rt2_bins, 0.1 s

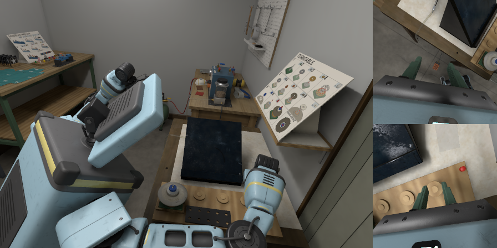R 674 -317 87, 26 20 -94, 62 -79 1, 34. L 484 272 280, 38 -18 -91, -42 -91 1, 65. Base. Camera 26 -569 756, 58 64 -51, 77 -63 8

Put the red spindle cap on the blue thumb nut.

0 142 118 124 128 128 121 176 128 128 128 128 128 128 105 128 128 128
